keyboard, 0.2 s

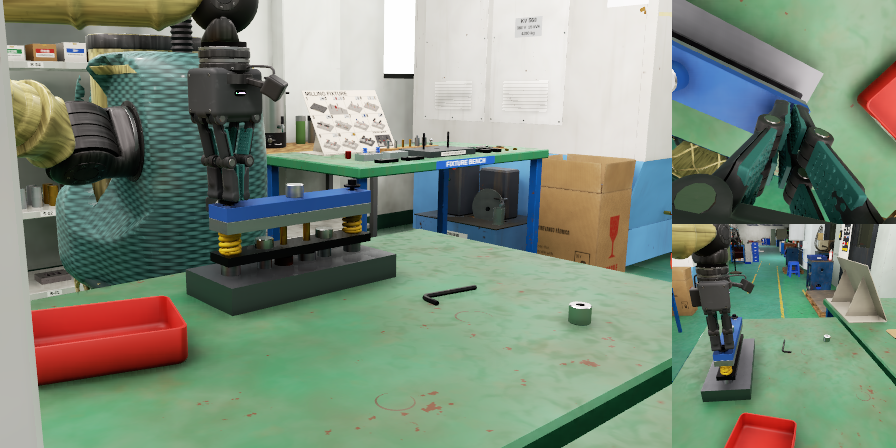R -138 123 871, 0 100 0, -66 0 -76, 3. Base. Camera 1125, 0 19 98, 100 0 0

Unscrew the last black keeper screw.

> q5 x3
